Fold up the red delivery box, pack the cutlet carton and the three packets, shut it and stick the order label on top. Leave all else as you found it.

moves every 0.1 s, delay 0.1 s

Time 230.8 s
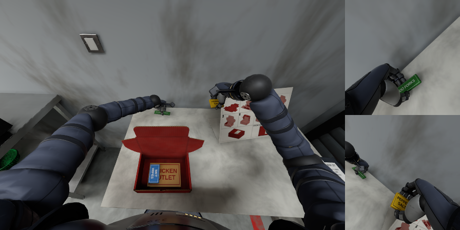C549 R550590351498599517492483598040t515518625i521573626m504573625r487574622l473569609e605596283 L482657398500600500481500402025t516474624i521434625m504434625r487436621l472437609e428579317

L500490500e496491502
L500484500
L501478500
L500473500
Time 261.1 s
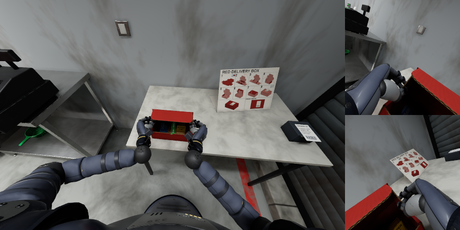C549 R528626349469538587590482540000t516539624i522557627m504552625r487553621l472549609e573632240 L471627355547538580581518444000t516461624i522444626m505448626r488450621l472450609e395607277

Lt499492497i499506498m500502499
Lt501500500i500501500m500501500
Lt500501500i500499500m500498500r500498500l500498500
Lt500502500i500497500m500497500r500497500l500497500
Lt499503500i500497500m500495500r500495500l500495500
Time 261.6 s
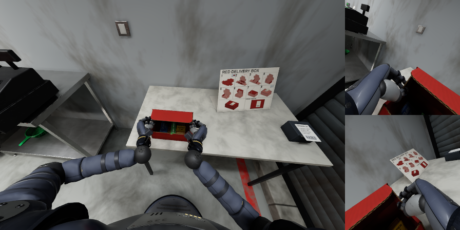C549 R527627349469538587590482540000t516539624i522557627m504552625r487553621l472549609e573632240 L472627354548539579580518443004t517463624i522442626m505447626r488449620l473449609e394607277

Lt499507500i500494500m500490500r500491500l499490500
Lt499505500i500495499r500490501l500491500
Li499496499r499492501l500493500
Rt498516494i498484494m500497499r500499500 Li499498499l500494500
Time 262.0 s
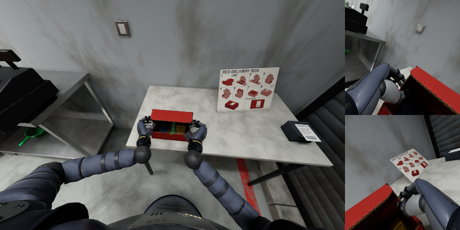C549 R527627349468538587590482540000t516539624i522557627m504552625r487553621l472549609e573632240 L472627354548539578580517442017t515469624i521435625m505437626r488439621l472439609e394607277

Lt500501500
L498500500500501500500t500504500i500496499m499497499r500496500l500494500
L495499498500503501500i500496500
L491497493500505501500t500505501m500496500r500495500l500495500
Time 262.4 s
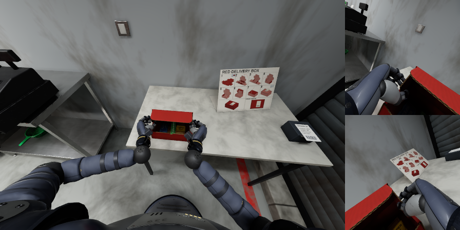C549 R527627349468538587590482541000t516539624i521556627m503552625r487553621l472549609e573632240 L472627354549539578579518441022t515471624i521432624m504435625r487435621l472433609e394607277

L487493486500506502500t500503500i500500501e478482492
L477489485498509503500t500508500i500495501m500492500r500492500l500492500e465468488
L461487491496514504500r500494500e451447479
R499504498499501500500 L462485498492516508500t500507500i500494500m500493500r500494500l500493500e455439481
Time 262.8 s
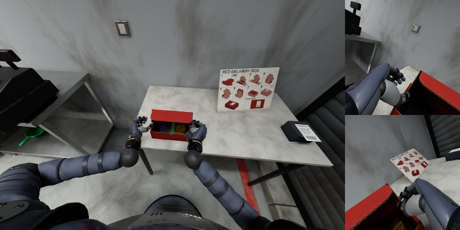C549 R527627349468538587590483541000t516539624i521556627m503552625r487553621l472549609e573632240 L464624348557543570570519432034t515477624i521428625m504429625r487428621l472426609e383598273

R500504495499503500500 L481483504487517514500t500512500i500489500m500488500r500488500l500488500
R501503495498504501500i499482493m501498499r500499500 L499483509484517518500t500517500i500484500m500484500r500485500l500485499
R502503497i499481492 L505483511483516519500r500487500
R501503498499500500500 L505483510482516519500
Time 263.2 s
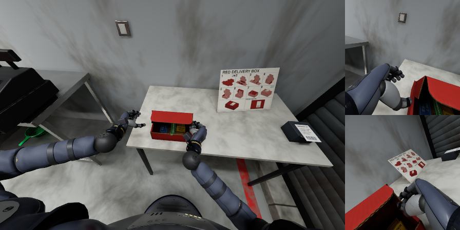C549 R528627347472538588592484536000t516538624i521555626m504551625r487552621l472549609e571632239 L457618349559567545547516413064t515492625i521413626m504413625r487413622l472410609e370577270

Rt498518493i498483493m500499499r500499500 L504484510482517519500t500502500
Ri496486494 L505484510483517519500
L506485509483517519500
Ri496483493r500499500 L506485509482517519500
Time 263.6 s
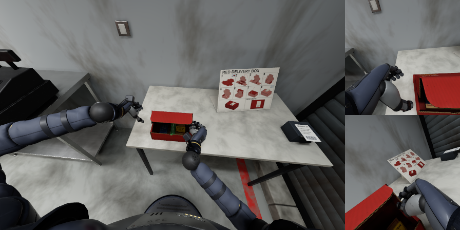C549 R527627347472538588592484536000t516538624i522555626m504551625r487551621l472549609e570633238 L458611353543589511521502402072t515497624i521410626m504410625r487409622l472408608e372567280

L507485509482517519500
L508485509483517519500
Ri501483492r500499500 L508486509483517519500
L515489506485515516500
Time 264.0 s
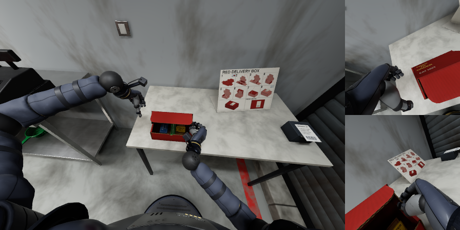C549 R527627347472538588592484536000t515538624i518554626m504551625r487550621l472549609e570632238 L460605356515596478498478402072t515497624i521409626m504410625r487409622l472408608e382560296

L528494502489511512500e538486533
L541498498494506507500
L552501496498503503500
Rt498518493i503483493m500500501r500499500 L554508494
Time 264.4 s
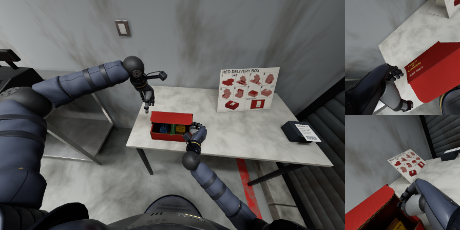C549 R527627347472538588592484536000t515538624i516553625m504551625r487550621l472549609e570632238 L473602356496593464489463408072t515497624i521409626m504410625r487409622l472408608e399554310

L547515495
L533519496
L517518498
L506513499
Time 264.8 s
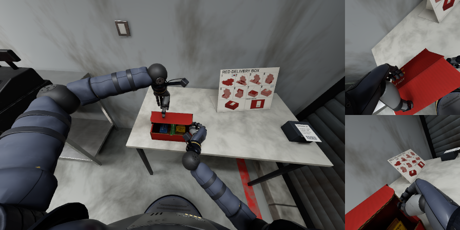C549 R527627347472538588592484536000t515538624i517553625m504551625r487549621l472549609e570632238 L491609354495593463489463408072t515497624i521409626m504410625r487409622l472408608e414558318

Rt497518493r500499500
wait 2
Rt498509497i502490497
Rt501500500i500500501r500501500
Rt500499500i499501500m500502500r500502500l500502500
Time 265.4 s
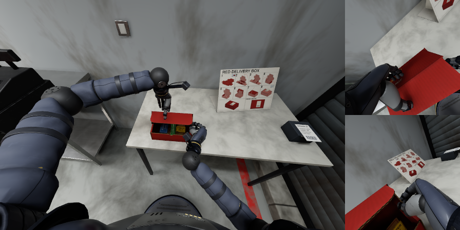C549 R527627347472538588592484536000t515538624i517554626m504551626r487548621l472549609e570632238 L492611354496593464489464408072t515497624i521409626m504410625r487409622l472408608e415559318

Rt500498500i499504500m500503500r500504500l500503500
Rt499497500i499503499m500505500r500505500l499505500
Rt499493500i500505498m500512501r500508500l499513501
Rt499493499i502508499m500509500r500512501l500511500
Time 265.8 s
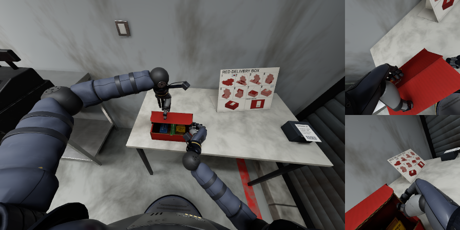C549 R527628347472539588592484537005t515535625i516556627m504554625r487551621l472552609e570632238 L492611354496593464489464408072t515497624i521409626m504410625r487409622l472408608e415559318

Rt500497500i503508500l500508500
Ri503505501l501505500
Ri503501500r500502500
R501499498500499500500t500497500i502503500m500504500r500504500l501505500
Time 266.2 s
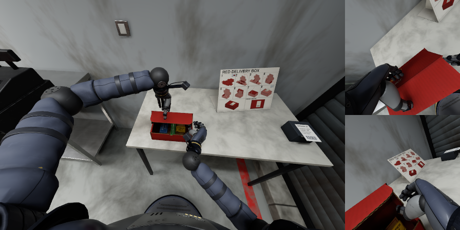C549 R527628347472539588592484537019t515530624i519564626m504563625r487563622l472564609e571632238 L492611354496593464489463408072t515497624i521409626m504410625r487409622l472408608e415559318

R501498495500497500500r500504500l500504500
R503496489500496499500t500495500i500505500m500505500r500506500l500505500
R507493482500495498500i500504500
R515490480498491497500t500494500i500507500m500506500r500506500l500506500 Lt500501500
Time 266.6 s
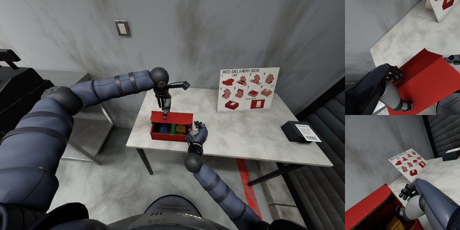C549 R528627344469539587590483540025t515527625i521567626m504567625r487568622l473569609e574632236 L492611354496593464489463408072t515497624i521409626m504410625r487409622l472408608e415559318

R525487483495485496500t500494500i500506500m500506500r500506500l500506500e558479491
R525488491491480493500t500494500i500506500m500506500r500505500l500506500e567470504
R516494504488478490500t500488500i500511500m500512500r500512500l500512500e560467522
R508499513486477488500t500484500i500515500m500516500r500514500l500513500e551464536
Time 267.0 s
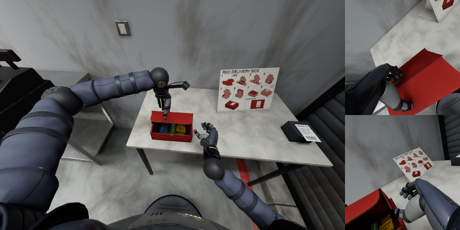C549 R536622337455548575578481559039t515520625i521574626m504574625r487575622l473576610e595624233 L492611354496593464489464408073t515497624i521409626m504410625r487409622l472408608e415559318

R504501516484477488500r500513500e544460540 Lt500499500
R504501515484477488500
R505501515484477488500l500503499
R505501515484477488500
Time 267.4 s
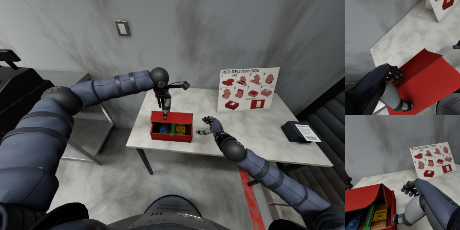C549 R538623342445571544549485586069t515505625i521589626m504589625r487589622l473589609e615607249 L492611354496593464489463408073t515498624i521409626m504410625r487409622l472408608e415559318

R504501516484476488500 Lt500499500
R493509518488481490500
R476523522494491495500 Lt500499500
R472526519
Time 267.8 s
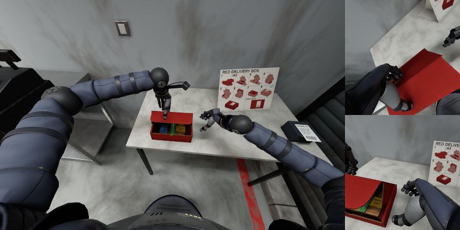C549 R539625348450586509517500599070t515504625i521589626m504590625r487590622l473592608e619594265 L492611354496593464489463408073t515497624i521409626m504410625r487409622l472408608e415559318

R484513509
R496503501
L501500499
hold
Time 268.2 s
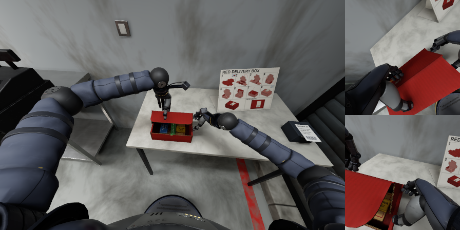C549 R532632353451587506515501599070t515504625i521589626m504590625r487590622l473592608e612599271 L492611354496593464489463408073t515497624i521409626m504410625r487409622l472408608e416559318

Lt500499500
R498502500
R495507500
R493512501
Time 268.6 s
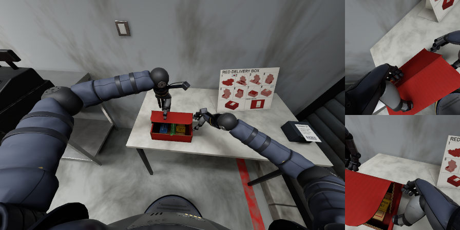C549 R532632353451587506515501599070t515504625i521589626m504590625r487590622l473592608e612599271 L492611354496593464489463408072t515497624i521409626m504410625r487409622l472408608e415559318

R496513501
R498512500
R499511500i501500500
R500513499
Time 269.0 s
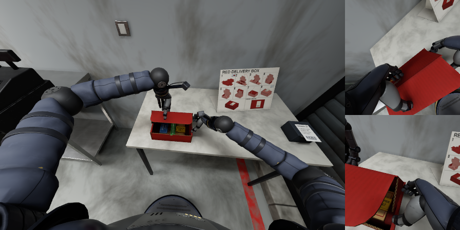C549 R530637353450587507515501599071t516504624i520589626m504590625r487590622l473592608e609602271 L492611354496593464489463408072t515497624i521409626m504410625r487409622l472408608e415560318

R499513499
R497513499t496502500 L499501501t501500500
Rt495502500
Rt494503500 Lt500501500
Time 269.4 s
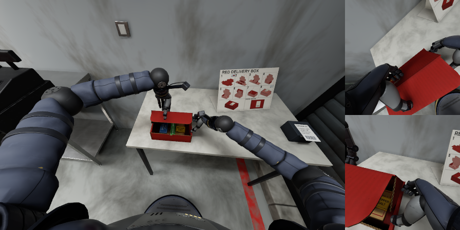C549 R530638354450586506515502599072t519502624i521589626m504590625r487590622l473592608e609602272 L492611354496593464489464407072t515496624i521409626m504409625r487409622l472408608e415560319

Rt493503500 L499502501502499500500t500499500r500504500l500504501
L496507496514498499500t500491500i500504500m500502500r500505500
Rt492504500 L494511492525498497500
Rt491504500 L495511492526499496500t500492500m500503500l500502500e479507490
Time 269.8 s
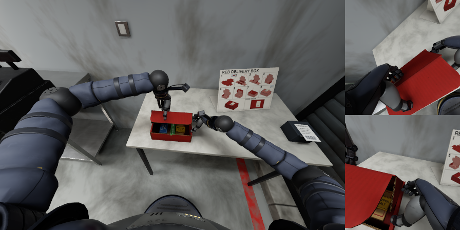C549 R530637354450586506515502599072t519502624i521589625m504590625r487590622l473592608e609602271 L491612353496596473490472404070t515495624i521410625m504409625r487412622l473411609e412560318

Rt491504500 L497510496522500496500t500493500i500504500m500504500r500503500l500503500
Rt491504500 L498510499519500495500i500505500m500504500r500504500l500503500
Rt491504501 L499511501518501493500t498495500i500505500m500504500r500504500l500503500
R498512499t490504501 L499510502518502492500t498495500i500505500m500504500r500504500l500503500
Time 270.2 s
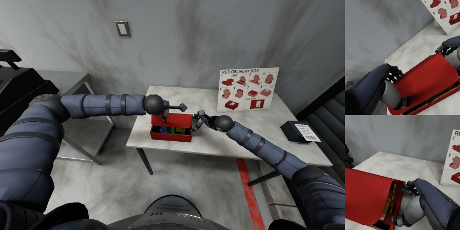C549 R530637354450586505515502599071t517503624i521590625m504590625r487590622l473592608e609602272 L490616352503600507490508401059t517487624i521414625m504413625r487416622l473415609e406564314

Rt490505500 L498509502518502491500t499494500i500504500m500504500l500503500
L498510502518502492500i500503500m500503500r500503500l500503500e488519487
Rt496503500i500498500m500499500 L498511501518502492500r500501500e490519487
Rt498509500i500494500m500497500 L498512500517502492500r500501500
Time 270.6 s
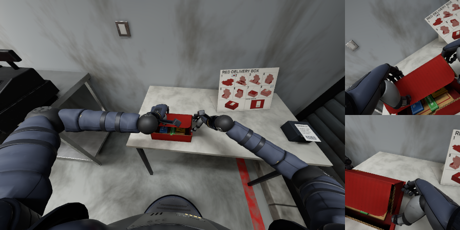C549 R530637354450586505515503599070t516504625i521590625m504590625r487590622l473592608e609602272 L491619352516593533490535407049t516483624i521419625m504418625r487420622l473419609e400572309

Rt499512500i500493500m500496500 L498514498515502493500r500501500
Rt498510500i500495500m500498500 L498516496513502495500t500499500
Rt498508500i500498500 L498517495512502495500
Rt497505500i500501500m500501500 L498518495511503496500t500495500i500504500m500504500l500503500
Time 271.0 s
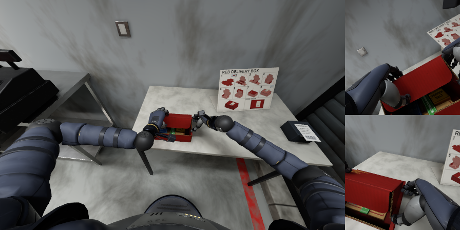C549 R530637354450586505515503599066t518505625i521585625m504586625r487590622l473592608e609602272 L490623351526581553492556418047t515481624i521419625m504418625r487420622l473419609e397581303

Rt497504500m500502500 L498518495510502497500l500504500
Rt497503500i500502500 L498519496508501497500i500504500m500504500l500504500e501513493
Rt497502500i500503500 L499519496507501498500t500495499i500505499m500505499l500503500
L499513499505501499500r500501500l499500500
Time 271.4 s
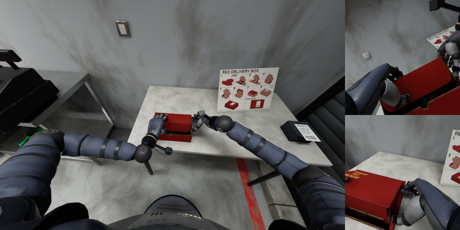C549 R530637354450586505515502599067t518505624i521585625m504588625r487590622l473592608e609602272 L490629348532571563493568427045t515481625i521421626m504420626r487420622l473423609e396588299

Rt497502500 Li500503500
R497512500t497502500 Lm500503500
R498512500i500503500 Lt500496499i500502500l500501500
Rt497502501m500501500 L499503503497499501500t500497500i500501500m500502500l500501500
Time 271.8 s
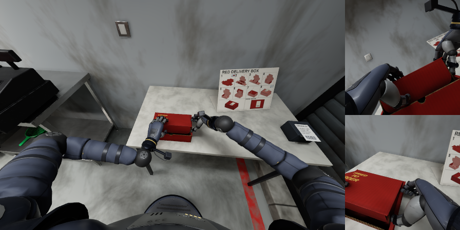C549 R530637354450586506515502599068t518504624i521585625m504588625r487590622l473592608e609602272 L490631347533567566493572431045t515481624i521422625m504420625r487420622l472423609e396590297

L500501501485497505500t500499500m500501500l500501500
R497511500 L500500499474495509500t500501500i500499500m500499500r500499500l500499500e503490509
R496505500t496502500e499501500 L500503497475495509500t500501500i500498500m500498500r500498500l500497500
R496498500i500501500 L500507495482497506500t500499500i500499500m500500499r500499500l500498500
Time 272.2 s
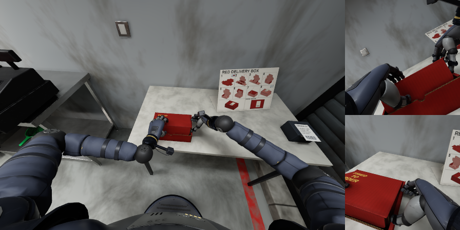C549 R530637354450586505515502599070t519504624i521588625m504589625r487590622l473592608e609602272 L490631346525581553491556418048t515483624i521421625m504419625r487419622l472423609e396588299

R501489500t497501500 L499511495489499504500t500502500i500498500m500500499r500498500l500497500
R509480499t499504500i500496500m500496500r500490500l500494501 L499513495494499502500t500503500i500497500m499500500r500497500l500497500
R520474498t500509500i500493500m500494500l500490501 L499514496496499502500r500498500
R528473496501500499500t501514500i500491500m500494500 L500514499496499502500i500499500r500501500
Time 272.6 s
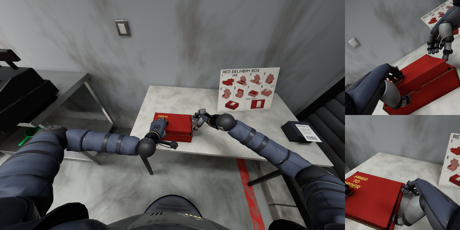C549 R532633353451587506515502599067t515506624i521588625m504588625r487588622l473590609e612599271 L490635342518591537491539409052t515484624i521418625m505415625r487417622l472420609e399587300

R525480492501496491500t500504500i500495500m500495500 L500512500496499501500i500501500
R517489489501493482500t500508500i500489500m500489500r500490500l500491500 L500509501497500501500m500503500
R512493487502491478500t499508500i500489500m500488500r500489500l500490500
R511493486502491477500t500502500i500499500m500499500r500495500l500496500 L499501500
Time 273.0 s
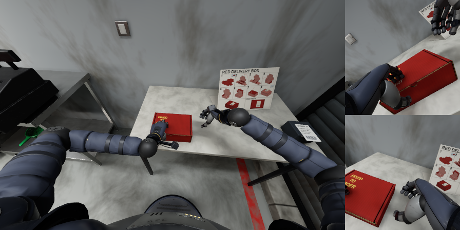C549 R542624350463593505510498599048t515516625i521578625m504580626r487578622l473580609e618591270 L489640342515593533490535407054t515486624i521418625m504415625r487417622l472418609e400588301

R512494486502491477500t501510498i500496499m500498499r500497500l500497500 L500492499
R512495486502491478500t500503500i500498500m500496500e503487507 L500481500m500503500
R508497491501494486500t500506499i500495499m500496499 L500464501t500502500l500497500
Rt499499500i500499500m500499500 L500453501
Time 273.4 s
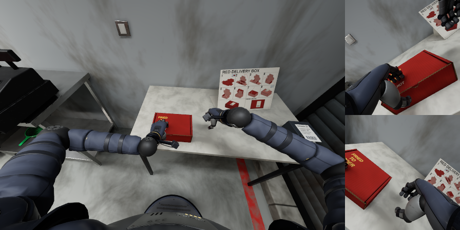C549 R549622344495600506495494600032t516525624i521571625m504573625r487571622l473573609e620586272 L489637341515593532490534406053t515486624i521418625m504417625r487417622l472418609e399586301

R500500500t500502500i500499500m500499500 L500467500e499484507
Rt501509499i500496500m500497500 L501488499t500501500
Rt500500501i500501500m500500501
Rt500496500i500501500m500499500 L500500500
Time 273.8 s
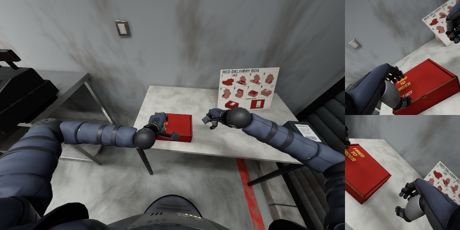C549 R549621343499600506493494600026t515528624i521568625m504570625r487570622l473572609e620585273 L490623341515593532490534407054t515487624i521418625m504418625r487417622l472415609e398580304

Rt499494501 B501500500
B508500491
B520500475
R502502502 B534499457
